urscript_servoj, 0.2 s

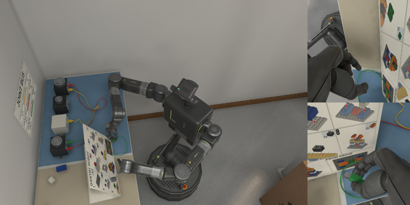R joints 98 64 -85 122 -100 92 -43, 436 -246 143, 14 52 -84, 31 -83 -46, 11, tips 15 33 124, 23 59 126, 7 60 125, -10 43 56, -22 42 51. L joints 90 8 -81 62 -71 88 -33, 508 -96 126, -15 -85 -50, 24 -52 82, 18, tips 15 -24 125, 16 -70 126, 6 -44 74, -10 -40 66, -21 -39 60. Torso joints 279. Base. Camera 884 498 1652, -45 -41 -79, -70 71 3
servoj([1.7142, 1.1089, -1.4809, 2.1251, -1.7524, 1.6068, -0.7564]) # right
rq_move(225) # right
set_thumb([0.015, 0.033, 0.124]) # right
set_index([0.023, 0.059, 0.126]) # right
set_middle([0.007, 0.060, 0.125]) # right
set_ring([-0.010, 0.043, 0.056]) # right
set_little([-0.022, 0.042, 0.051]) # right
servoj([1.5719, 0.1361, -1.4083, 1.0808, -1.2392, 1.5313, -0.5727]) # left
rq_move(207) # left
set_thumb([0.015, -0.024, 0.125]) # left
set_index([0.016, -0.070, 0.126]) # left
set_middle([0.006, -0.044, 0.074]) # left
set_ring([-0.010, -0.040, 0.066]) # left
set_little([-0.021, -0.039, 0.060]) # left
set_torso([0.279])
set_base([0.000, 0.000, 0.0000])

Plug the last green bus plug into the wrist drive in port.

servoj([1.7289, 1.2580, -1.4609, 2.1793, -1.7512, 1.6460, -0.8092]) # right
rq_move(255) # right
set_thumb([0.016, 0.046, 0.120]) # right
set_index([0.022, 0.053, 0.124]) # right
set_middle([0.006, 0.054, 0.123]) # right
set_little([-0.021, 0.042, 0.051]) # right
servoj([1.5753, 0.1485, -1.4052, 1.0867, -1.2357, 1.5388, -0.5762]) # left
set_index([0.015, -0.070, 0.126]) # left
set_ring([-0.010, -0.040, 0.065]) # left
